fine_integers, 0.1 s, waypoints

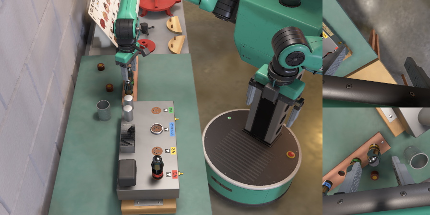R 545 -380 180, 1 1 -100, 96 27 1, 56. L 589 219 423, 0 0 -100, 0 100 0, 110. Base. Camera 1235 416 1094, -51 -46 -73, -67 75 -1
54520,-38020,17996,-19001,-24998,-173,5632,58941,21934,42260,6,-31395,-13,11000,0,0,0

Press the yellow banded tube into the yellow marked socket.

53792,-39088,14873,-19151,-24862,-76,5632,58967,21954,42239,7,-31406,-11,11000,0,-67,9
